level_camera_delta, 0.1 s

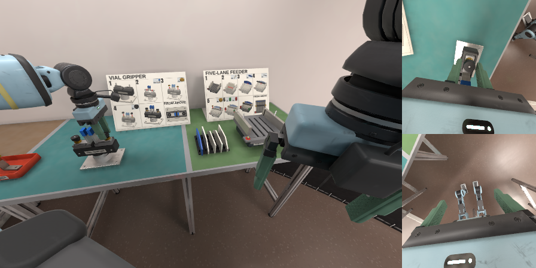R 146 183 99, 0 100 0, 93 0 -37, 110. L -373 313 413, 0 100 0, 18 0 -98, 33. Base. Camera 1269, 0 61 79, 100 0 0

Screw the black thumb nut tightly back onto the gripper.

L500500500500501500467
